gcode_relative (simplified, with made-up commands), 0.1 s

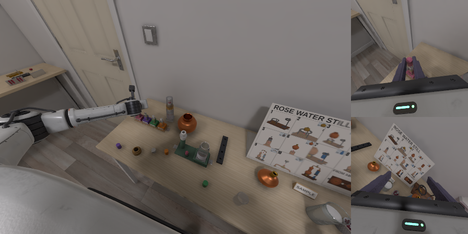R 336 -514 1056, 83 1 -55, 28 -87 41, 128. L 597 448 869, 63 51 -59, 63 -78 0, 21. Base. Head 20 46. Camera 146 27 1341, 66 23 -72, 33 -94 0

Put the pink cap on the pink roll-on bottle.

T2 G91 G1 X0.0 Y-0.1 Z-6.0 A0.0 B0.0 C0.0 S0.0
